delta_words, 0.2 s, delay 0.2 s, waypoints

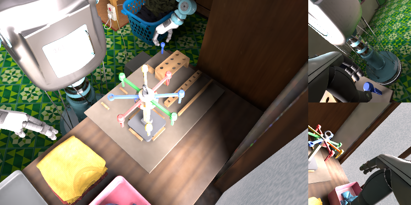R -327 638 285, 34 94 -4, 93 -34 -11, 96, tips 15 -12 123, 21 106 124, 4 106 125. L 59 885 923, 0 100 0, 95 0 30, 37, tips 15 -21 124, 21 -73 125, 4 -73 125. Base. Camera 991, 1 85 53, 100 -2 0

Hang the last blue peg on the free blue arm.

R right 0m500500500 L down 17 tipright 1 close 9t500495500i500504500m500505500 B500500500
